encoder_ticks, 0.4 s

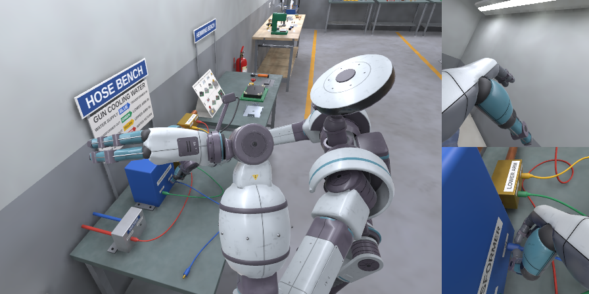R joints 71 28 -60 91 26 -98 160, 831 -127 54, 57 29 -77, -10 -91 -41, 5, tips 23 40 133, 27 74 136, 9 56 78. L joints 71 65 8 130 33 -92 94, 570 493 754, 95 -16 -29, -27 -87 -41, 119, tips 21 14 152, 30 -130 154, 6 -130 154. Torso joints 508. Base. Camera 255 886 1058, 23 -79 -57, -97 -26 -4
2855,2362,1367,3086,2342,931,3869,5,23,40,133,27,74,136,9,56,78,2860,2782,2140,3525,2427,999,3113,119,21,14,152,30,-130,154,6,-130,154,508,0,0,2048

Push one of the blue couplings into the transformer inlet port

2861,2395,1377,3195,2369,853,3899,15,23,33,133,26,84,135,9,54,88,2864,2783,2138,3525,2428,999,3114,119,21,13,152,30,-130,154,6,-130,154,507,0,0,2048
